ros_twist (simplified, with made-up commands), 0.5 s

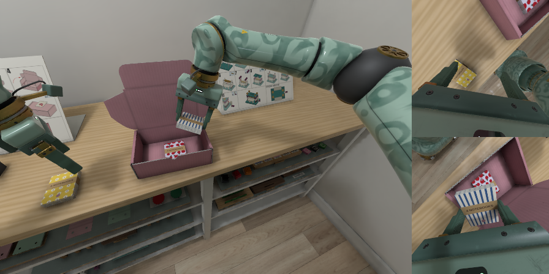R 595 -84 138, 5 27 -96, 40 88 27, 70. L 553 233 120, 2 -20 -98, -83 -55 9, 97. Base. Head -16 42. Camera 228 -23 406, 71 -20 -67, -28 -96 0

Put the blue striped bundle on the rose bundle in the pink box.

right_twist: {linear: {x: 0.002, y: 0.118, z: -0.101}, angular: {x: -0.56, y: -0.38, z: 0.63}}
right_gripper: {position: 0.057}
left_twist: {linear: {x: 0.003, y: 0.082, z: -0.074}, angular: {x: 0.06, y: -0.16, z: 1.41}}
left_gripper: {position: 0.103}
cmd_vel: {linear: {x: 0.000, y: 0.000}, angular: {z: 0.000}}
head: {pan: 0.00, tilt: 0.00}
